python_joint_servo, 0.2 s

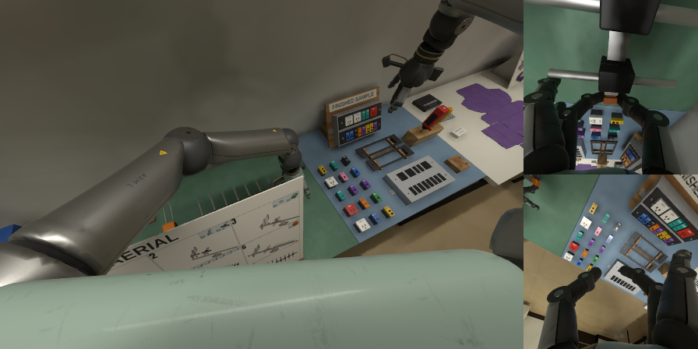R joints 113 40 -129 54 -81 28 131, 631 -480 414, 0 0 -100, 86 -51 0, 27, tips 0 -23 145, 23 93 137, 0 21 146, -23 102 129. L joints 70 -12 -109 54 -53 -8 -2, 516 -171 110, 9 -21 -97, 93 38 1, 13, tips 0 16 144, 23 -78 145, 0 -15 146, -23 -78 145. Torso joints 937. Base. Camera 126 -9 848, 52 -3 -86, -7 -100 0
right.servo_j([1.974, 0.697, -2.258, 0.940, -1.411, 0.485, 2.279])
right.gripper.move(0.027)
right.move_thumb(0.000, -0.023, 0.145)
right.move_index(0.023, 0.093, 0.137)
right.move_middle(0.000, 0.021, 0.146)
right.move_ring(-0.023, 0.102, 0.129)
left.servo_j([1.222, -0.214, -1.905, 0.945, -0.932, -0.142, -0.028])
left.gripper.move(0.013)
left.move_thumb(0.000, 0.016, 0.144)
left.move_index(0.023, -0.078, 0.145)
left.move_middle(0.000, -0.015, 0.146)
left.move_ring(-0.023, -0.078, 0.145)
torso.move(0.937)
base.move(0.000, 0.000, 0.000)

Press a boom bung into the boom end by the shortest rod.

right.servo_j([1.972, 0.695, -2.259, 0.934, -1.410, 0.488, 2.276])
right.move_index(0.023, 0.097, 0.133)
right.move_middle(0.000, 0.021, 0.147)
left.servo_j([1.216, -0.250, -1.910, 0.885, -0.934, -0.124, -0.043])
left.gripper.move(0.000)
left.move_thumb(0.000, -0.012, 0.129)
left.move_index(0.023, -0.077, 0.145)
left.move_middle(0.000, 0.026, 0.119)
left.move_ring(-0.023, -0.077, 0.145)
